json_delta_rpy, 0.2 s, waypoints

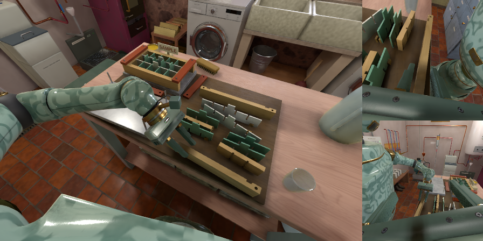R 327 -225 341, 4 99 -13, 97 -1 25, 110. L 345 41 66, -26 -73 -64, -94 33 0, 34. Base. Camera 155 16 460, 58 13 -81, 22 -97 0

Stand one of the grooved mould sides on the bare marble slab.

{"right": {"position": {"x": 0.0, "y": 0.2, "z": 0.1}}, "left": {"position": {"x": -0.2, "y": -0.4, "z": -18.2}, "rotation": {"roll": 0.2, "pitch": -0.3, "yaw": 0.2}}, "base": {"forward": 0.4, "left": -0.6, "turn_left": 0.0}}
